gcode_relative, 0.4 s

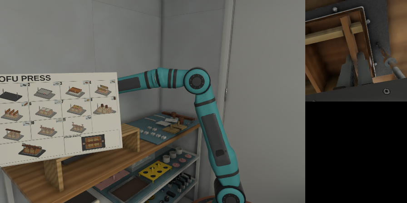R 664 424 80, 0 0 -100, 15 -99 0, 7. Base. Camera -340 890 489, 73 -65 -22, -66 -75 1

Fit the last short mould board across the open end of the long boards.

G91 G1 X-0.1 Y0.0 Z0.0 A0.1 B-0.4 C0.0 S19.8
